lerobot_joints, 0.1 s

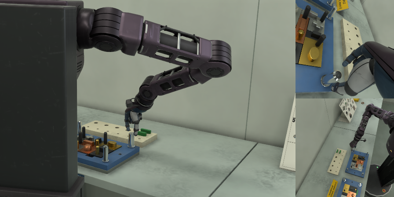R joints 54 72 -96 125 28 -33 43, 368 -185 913, 1 1 -100, 79 62 1, 26, tips 13 12 105, 13 64 106, 6 37 55, -9 35 49, -18 35 44. Torso joints 778. Base. Camera -949 -392 1371, 96 11 -25, 13 -99 3
{"j1.pos": 54.1, "j2.pos": 71.6, "j3.pos": -96.2, "j4.pos": 125.1, "j5.pos": 28.1, "j6.pos": -33.2, "j7.pos": 42.6, "grip.pos": 32, "thumb_x.pos": 13.0, "thumb_y.pos": 12.4, "thumb_z.pos": 104.7, "index_x.pos": 13.0, "index_y.pos": 64.4, "index_z.pos": 105.8, "middle_x.pos": 5.6, "middle_y.pos": 37.1, "middle_z.pos": 55.3, "ring_x.pos": -8.6, "ring_y.pos": 35.5, "ring_z.pos": 48.7, "little_x.pos": -18.4, "little_y.pos": 34.7, "little_z.pos": 44.1, "t1.pos": 778.4, "forward.pos": 0.0, "left.pos": 0.0, "turn_left.pos": 0.0}

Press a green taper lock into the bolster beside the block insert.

{"j1.pos": 66.6, "j2.pos": 68.0, "j3.pos": -101.6, "j4.pos": 118.5, "j5.pos": 51.5, "j6.pos": -33.1, "j7.pos": 21.8, "grip.pos": 46, "thumb_x.pos": 13.0, "thumb_y.pos": 5.0, "thumb_z.pos": 104.4, "index_x.pos": 13.2, "index_y.pos": 71.7, "index_z.pos": 105.4, "middle_x.pos": 5.6, "middle_y.pos": 36.6, "middle_z.pos": 60.8, "ring_x.pos": -8.6, "ring_y.pos": 33.9, "ring_z.pos": 53.6, "little_x.pos": -17.9, "little_y.pos": 33.8, "little_z.pos": 48.0, "t1.pos": 778.3, "forward.pos": 0.0, "left.pos": 0.1, "turn_left.pos": 0.0}
